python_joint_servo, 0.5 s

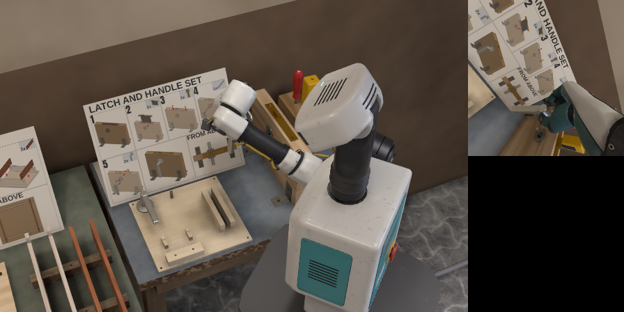R joints 14 27 109 -7 -97 19, 435 -458 217, -19 -32 -93, 87 -49 -1, 4, tips 15 35 124, 16 63 125, 7 45 63, -10 43 56, -22 42 51. Torso joints 401. Base. Camera -186 806 1498, 31 -63 -71, -90 -44 0
arm.servo_j([0.238, 0.478, 1.899, -0.121, -1.697, 0.333])
arm.gripper.move(0.004)
arm.move_thumb(0.015, 0.035, 0.124)
arm.move_index(0.016, 0.063, 0.125)
arm.move_middle(0.007, 0.045, 0.063)
arm.move_ring(-0.010, 0.043, 0.056)
arm.move_little(-0.022, 0.042, 0.051)
torso.move(0.401)
base.move(0.000, 0.000, 0.000)

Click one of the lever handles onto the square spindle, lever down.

arm.servo_j([0.231, 0.469, 1.820, -0.269, -1.708, 0.463])
arm.gripper.move(0.000)
arm.move_thumb(0.017, 0.051, 0.118)
arm.move_index(0.018, 0.046, 0.119)
arm.move_ring(-0.010, 0.043, 0.055)
